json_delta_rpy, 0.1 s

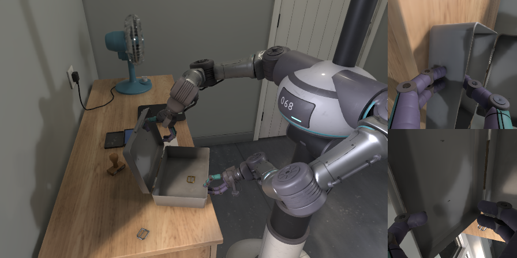R 415 -216 192, 46 -24 -85, -75 42 -52, 45, tips 0 -28 84, 8 28 85, -8 27 85. L 297 -90 41, 78 -36 -52, 47 -22 86, 13, tips 0 13 96, 8 -12 97, -8 -12 97. Camera 586 413 642, -36 -75 -55, -90 43 0

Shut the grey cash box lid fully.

{"right": {"position": {"x": 7.7, "y": -2.9, "z": 6.3}, "rotation": {"roll": -0.7, "pitch": -1.5, "yaw": -0.1}}, "left": {"grip": 0.00, "middle": {"middle_x": 0.0, "middle_y": -0.2, "middle_z": -1.2}}}
